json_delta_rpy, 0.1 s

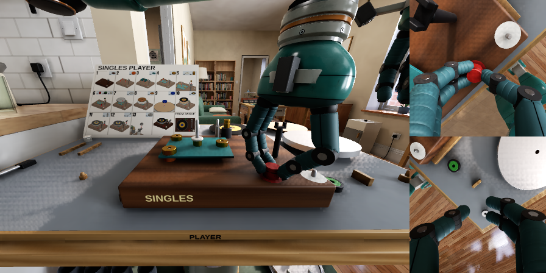R 413 -307 176, 0 1 -100, 80 -60 -1, 21, tips 0 -20 145, 12 19 147, -12 19 147. L 362 -103 75, 2 4 -100, -80 -60 -5, 9, tips 0 11 143, 12 -13 145, -12 -15 146. Base. Head 0 19. Camera 191 0 178, 95 0 -32, 0 -100 0

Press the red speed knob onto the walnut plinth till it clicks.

{"left": {"position": {"x": -0.1, "y": 0.0, "z": 4.9}, "grip": 0.00}}
